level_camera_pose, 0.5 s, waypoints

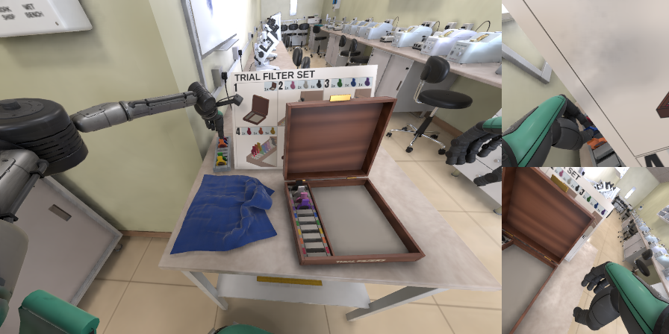R 403 244 235, 0 100 1, 4 -1 100, 40, tips 15 19 124, 21 74 125, 4 74 125, -12 75 122, -28 77 109. L -143 360 591, 1 100 -1, 9 -1 -100, 0, tips 15 -39 125, 16 -56 126, 6 -44 72, -10 -40 64, -21 -39 58. Base. Head 17 31. Camera 424, -4 67 74, 100 6 0
R601561309500600501504499600040t500500500i500500500m500500500r500500500l500500500 L464590398501600499509499400000t500500500i500500500m500500500r500500500l500500500 B500500500 E500500

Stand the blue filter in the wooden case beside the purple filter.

L464582397t500494498i501505499m500500498r500499498l500499498
